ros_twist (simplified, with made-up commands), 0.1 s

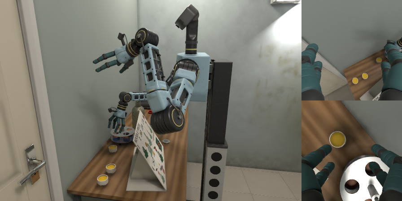R 524 -40 134, 27 31 -91, 77 -64 1, 68, tips 19 -42 131, 19 42 131, -19 41 131, -19 -41 131. L 395 302 583, 81 -31 -50, -44 -89 -16, 112, tips 19 66 131, 19 -66 131, -19 -66 131, -19 66 131. Base. Camera 61 1133 684, 18 -94 -28, -98 -18 -1

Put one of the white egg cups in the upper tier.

right_twist: {linear: {x: -0.005, y: 0.141, z: -0.103}, angular: {x: 0.04, y: 0.02, z: 0.57}}
right_gripper: {position: 0.068}
right_thumb: {thumb_x: 0.000, thumb_y: 0.000, thumb_z: 0.000}
right_index: {index_x: 0.000, index_y: 0.000, index_z: 0.000}
right_middle: {middle_x: 0.000, middle_y: 0.000, middle_z: 0.000}
right_ring: {ring_x: 0.000, ring_y: 0.000, ring_z: 0.000}
left_twist: {linear: {x: 0.000, y: 0.000, z: 0.000}, angular: {x: 0.00, y: 0.00, z: 0.00}}
left_gripper: {position: 0.112}
left_thumb: {thumb_x: 0.000, thumb_y: 0.000, thumb_z: 0.000}
left_index: {index_x: 0.000, index_y: 0.000, index_z: 0.000}
left_middle: {middle_x: 0.000, middle_y: 0.000, middle_z: 0.000}
left_ring: {ring_x: 0.000, ring_y: 0.000, ring_z: 0.000}
cmd_vel: {linear: {x: 0.000, y: 0.000}, angular: {z: 0.00}}
